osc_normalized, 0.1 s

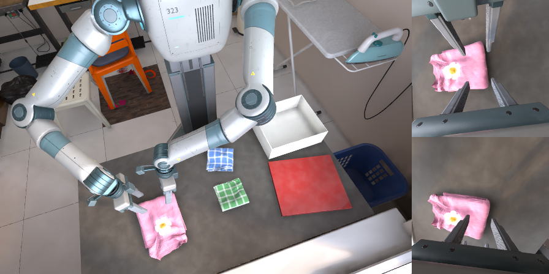R 490 -364 90, 5 23 -97, -99 -10 -7, 63. L 481 -259 89, 10 -20 -97, -99 -10 -9, 64. Base. Camera 865 -131 1048, -53 9 -85, 27 96 -7

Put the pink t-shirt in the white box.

[0.003, -0.003, -0.001, 0.010, -0.010, 0.008, 0.01, 0.000, 0.000, 0.000, 0.000, 0.000, 0.000, 0.00, 0.000, 0.000, 0.000]
